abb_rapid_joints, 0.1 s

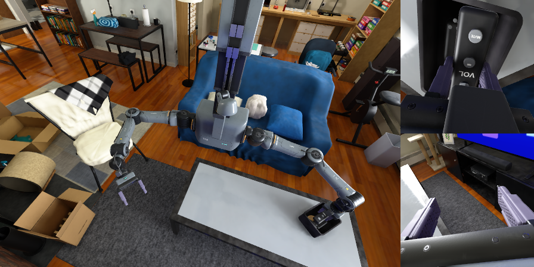R joints 92 80 -93 101 -21 32 -102, 587 -315 404, 55 78 -31, 82 -57 0, 94. L joints 64 89 -83 45 -76 13 2, 241 813 141, 0 0 -100, -72 -69 0, 44. Torso joints 413. Base. Camera 851 68 1310, -66 -16 -74, -29 96 5
T_ROB_R: MoveAbsJ [92.0,79.8,-92.5,100.8,-21.0,32.2,-101.7], vmax, fine, tool0;
T_ROB_R: g_MoveTo 94.0;
T_ROB_L: MoveAbsJ [63.7,88.6,-82.6,45.2,-75.8,13.1,2.0], vmax, fine, tool0;
T_ROB_L: g_MoveTo 44.3;
Set_torso [413.3];
Set_base [0.0,0.0,0.0];

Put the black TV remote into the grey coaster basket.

T_ROB_R: MoveAbsJ [92.0,79.9,-92.5,100.8,-21.0,32.2,-101.7], vmax, fine, tool0;
T_ROB_L: MoveAbsJ [65.6,83.0,-82.6,31.9,-78.4,12.5,-7.3], vmax, fine, tool0;
T_ROB_L: g_MoveTo 34.3;
